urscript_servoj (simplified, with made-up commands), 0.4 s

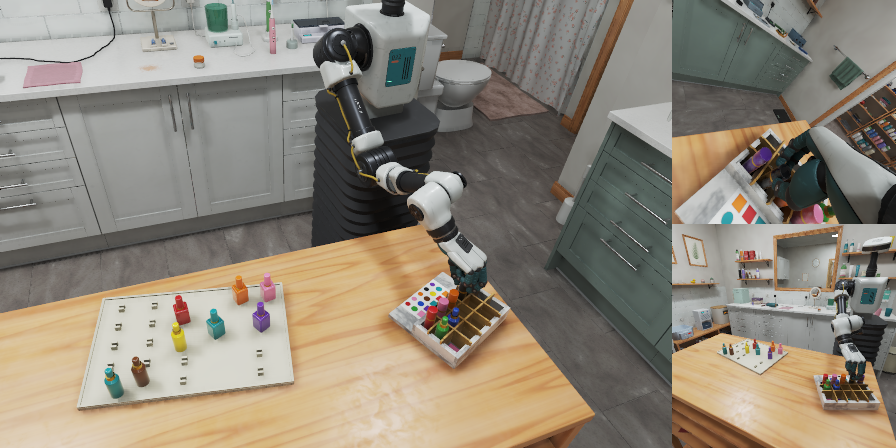R joints 40 -5 79 16 -80 -29, 638 -130 93, 10 3 -99, 84 54 10, 16, tips 15 32 124, 21 62 126, 4 63 126, -10 40 66, -22 39 59. Torso joints 386. Base. Camera 1196 -789 923, -67 37 -64, 44 90 6
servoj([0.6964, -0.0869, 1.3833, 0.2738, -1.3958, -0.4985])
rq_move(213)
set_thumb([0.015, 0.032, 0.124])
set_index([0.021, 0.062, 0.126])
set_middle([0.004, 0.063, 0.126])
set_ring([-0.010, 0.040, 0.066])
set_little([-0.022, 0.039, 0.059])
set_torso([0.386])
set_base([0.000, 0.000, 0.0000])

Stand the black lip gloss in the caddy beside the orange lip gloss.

servoj([0.6876, -0.0857, 1.3729, 0.2759, -1.3772, -0.5053])
rq_move(253)
set_thumb([0.015, 0.038, 0.122])
set_index([0.021, 0.057, 0.124])
set_middle([0.004, 0.061, 0.125])
set_ring([-0.010, 0.040, 0.065])
set_little([-0.021, 0.039, 0.059])
set_base([0.000, 0.000, -0.0001])
